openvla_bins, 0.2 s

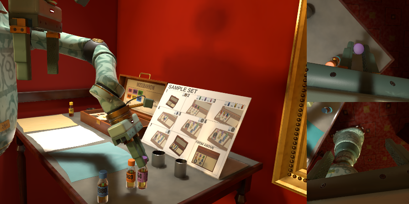R -211 -59 463, -5 98 19, 1 19 -98, 110. L -30 157 667, 44 89 4, -25 17 -95, 20. Base. Camera 1200, 5 -98 -19

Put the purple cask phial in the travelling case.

128 128 128 128 128 128 255 129 97 124 128 128 128 29 128 128 128
